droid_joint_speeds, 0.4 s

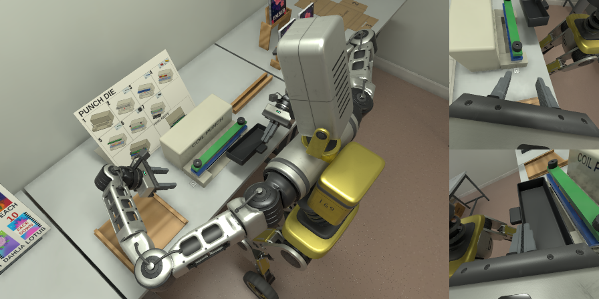R joints 103 69 -130 139 -43 24 -68, 246 -69 935, -11 87 -49, 99 5 -14, 2. L joints 70 77 -71 95 -47 90 -89, 368 292 973, -22 -70 -68, -95 30 0, 51. Torso joints 382. Base. Camera -95 520 1863, 38 -41 -83, -74 -68 0

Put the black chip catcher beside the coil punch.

[0.14, -1.20, -0.63, -0.02, 0.01, -1.32, -0.01, 1.00, 0.01, 0.00, 0.00, 0.01, 0.00, 0.00, 0.01, 0.54, -0.003, 0.000, 0.000, 0.000]
